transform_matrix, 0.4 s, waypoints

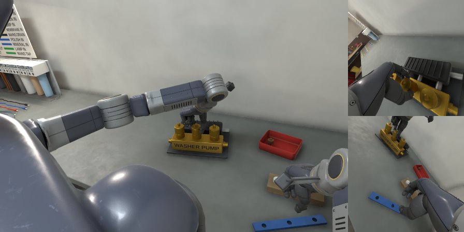R 447 -340 95, 0 0 -100, 84 54 0, 27, tips 15 26 124, 24 68 126, 6 68 125, -10 40 67, -21 39 60. L 619 25 104, 1 0 -100, -34 -94 0, 32, tips 16 -23 124, 24 -70 125, 7 -70 125, -10 -42 56, -22 -42 51. Base. Camera -1 -334 594, 69 51 -51, 54 -84 -11
right matrix: -0.542 0.841 0.000 0.447 0.841 0.542 0.000 -0.340 0.000 0.000 -1.000 0.095; gripper: 0.027; thumb: 0.015 0.026 0.124; index: 0.024 0.068 0.126; middle: 0.006 0.068 0.125; ring: -0.010 0.040 0.067; little: -0.021 0.039 0.060
left matrix: 0.939 -0.344 0.007 0.619 -0.344 -0.939 -0.001 0.025 0.007 -0.001 -1.000 0.104; gripper: 0.032; thumb: 0.016 -0.023 0.124; index: 0.024 -0.070 0.125; middle: 0.007 -0.070 0.125; ring: -0.010 -0.042 0.056; little: -0.022 -0.042 0.051
base: 0.000 0.000 0.000

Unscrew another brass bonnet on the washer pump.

right matrix: -0.542 0.841 0.000 0.447 0.841 0.542 0.000 -0.339 0.000 0.001 -1.000 0.096; gripper: 0.026; thumb: 0.015 0.026 0.125; index: 0.024 0.069 0.126; little: -0.021 0.039 0.059
left matrix: 0.596 -0.803 -0.002 0.618 -0.803 -0.596 -0.005 0.026 0.003 0.005 -1.000 0.104; gripper: 0.042; thumb: 0.016 -0.019 0.124; index: 0.025 -0.075 0.125; middle: 0.006 -0.076 0.125; ring: -0.010 -0.041 0.057; little: -0.021 -0.041 0.052
